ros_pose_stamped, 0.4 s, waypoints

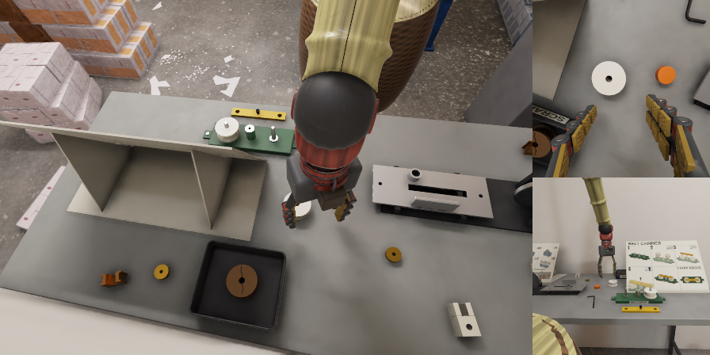R 652 -8 63, 0 0 -100, -54 84 0, 76. Camera 865 0 567, -46 -20 -87, -29 96 -7
pose: {position: {x: 0.6517, y: -0.0084, z: 0.0635}, orientation: {x: 0.279, y: -0.960, z: -0.002, w: 0.002}}
gripper: {position: 0.0762}

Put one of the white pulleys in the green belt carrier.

pose: {position: {x: 0.6241, y: -0.0457, z: 0.0635}, orientation: {x: 0.279, y: -0.960, z: -0.001, w: 0.004}}
